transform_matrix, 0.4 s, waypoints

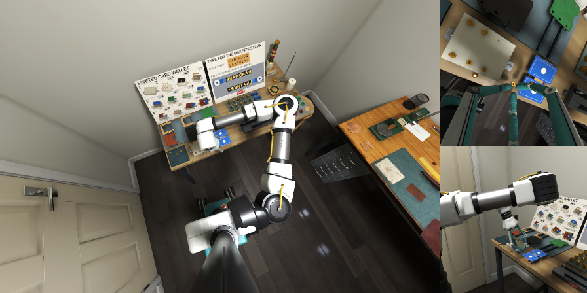R 455 -106 41, 24 -20 -95, 4 -98 22, 14, tips 0 -13 200, 12 7 200, -12 7 200. Camera 105 -23 969, 34 -11 -93, -30 -95 0
matrix: 0.969 0.041 0.244 0.455 0.092 -0.975 -0.202 -0.106 0.230 0.218 -0.949 0.041; gripper: 0.014; thumb: 0.000 -0.013 0.200; index: 0.012 0.007 0.200; middle: -0.012 0.007 0.200

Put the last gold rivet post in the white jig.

matrix: 0.972 0.087 0.219 0.454 0.137 -0.964 -0.226 -0.104 0.191 0.250 -0.949 0.048
